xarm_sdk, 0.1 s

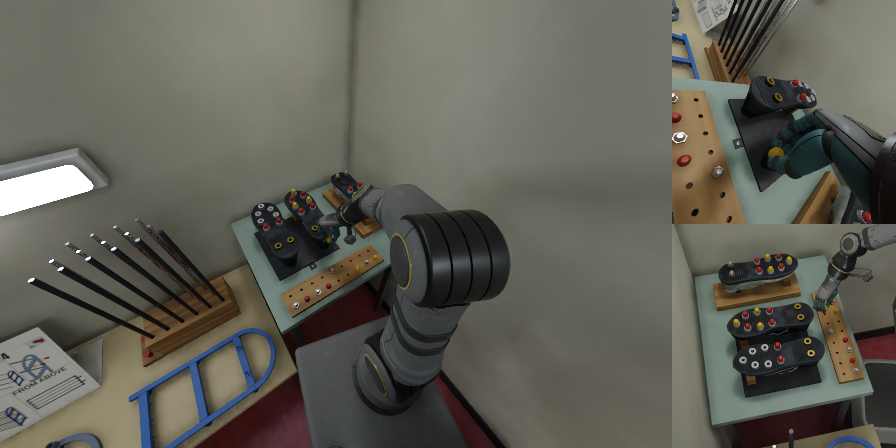R 424 19 945, 0 -1 -100, 72 69 -1, 11, tips 13 26 104, 21 49 105, 6 51 105. Base. Camera 13 134 1490, 63 -21 -75, -32 -95 0
arm.set_servo_cartesian([423.7, 18.8, 945.1, -179.7, 0.5, 133.6])
arm.set_gripper_position(112)
arm.move_thumb(12.9, 26.5, 104.1)
arm.move_index(20.7, 48.9, 105.5)
arm.move_middle(5.7, 50.5, 105.2)
base.move(0.0, 0.0, 0.0)

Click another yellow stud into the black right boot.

arm.set_servo_cartesian([472.5, 58.1, 967.1, -180.2, 0.2, 134.7])
arm.set_gripper_position(0)
arm.move_thumb(13.8, 35.1, 101.6)
arm.move_index(19.6, 44.1, 104.2)
arm.move_middle(5.5, 46.6, 103.8)
